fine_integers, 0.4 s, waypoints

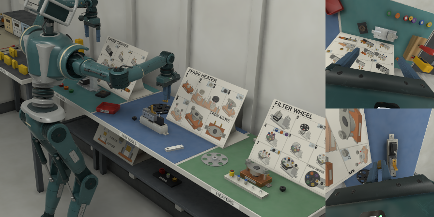R 386 -517 168, 1 -1 -100, -98 -17 -1, 11. L 384 162 318, 0 0 -100, 0 100 0, 110. Base. Camera -1152 -2327 1193, 58 70 -42, 77 -64 1
38625,-51701,16826,24048,-20197,306,1087,38359,16198,31797,7,-31415,2,11000,0,0,0

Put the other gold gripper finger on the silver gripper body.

33617,-44642,15580,22629,-21872,186,0,38365,16199,31744,7,-31422,6,11000,10,11,1
